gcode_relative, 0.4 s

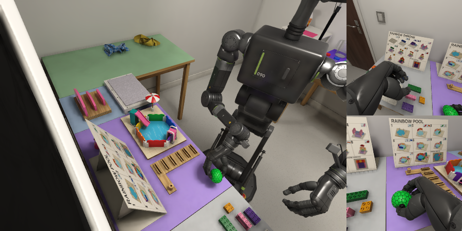R 437 1 68, 44 37 -82, 64 -77 0, 39, tips 15 18 124, 21 72 125, 4 71 126, -13 66 122, -27 67 109. L 488 243 263, 16 -62 -76, -97 -26 0, 18, tips 15 -30 125, 21 -63 125, 4 -63 126, -12 -63 122, -27 -65 109. Base. Camera 965 69 884, -61 -38 -70, -58 81 8

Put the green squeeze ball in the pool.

T1 G91 G1 X-2.4 Y-16.4 Z9.0 A0.0 B0.0 C0.0 S24.9
T1 M100 (thumb) -0.5 -1.1 0.5
T1 M100 (index) -0.1 1.3 0.1
T2 G91 G1 X0.0 Y0.0 Z0.0 A0.0 B0.0 C0.0 S17.2
